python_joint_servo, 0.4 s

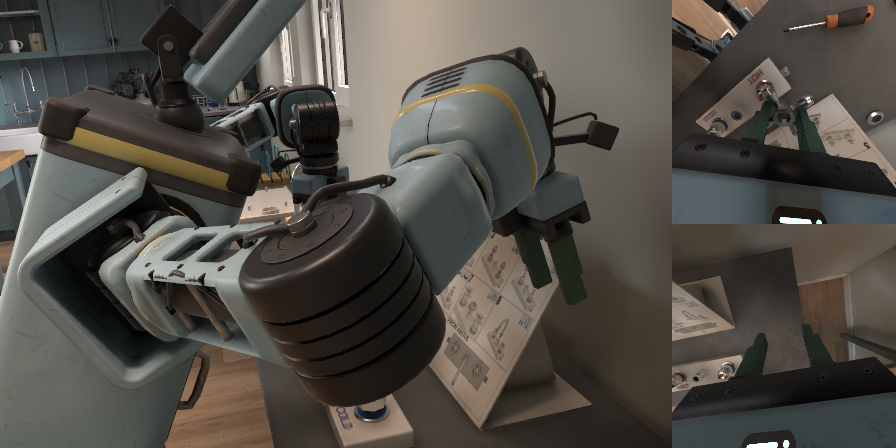R joints 143 68 -95 116 93 -96 45, 464 -360 316, 29 -8 -95, 1 -100 8, 48. L joints 132 44 -90 135 -73 90 40, 332 157 234, 1 1 -100, 78 63 1, 34. Torso joints 425. Base. Camera 118 -865 570, 22 93 -29, 97 -25 -7
right.servo_j([2.492, 1.195, -1.653, 2.029, 1.627, -1.683, 0.794])
right.gripper.move(0.048)
left.servo_j([2.300, 0.769, -1.576, 2.356, -1.282, 1.577, 0.695])
left.gripper.move(0.034)
torso.move(0.425)
base.move(0.000, 0.000, 0.000)

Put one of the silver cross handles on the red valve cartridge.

right.servo_j([2.496, 1.195, -1.650, 2.030, 1.630, -1.686, 0.795])
left.servo_j([2.179, 0.553, -1.699, 2.316, -1.486, 1.443, 0.944])
left.gripper.move(0.000)
torso.move(0.424)
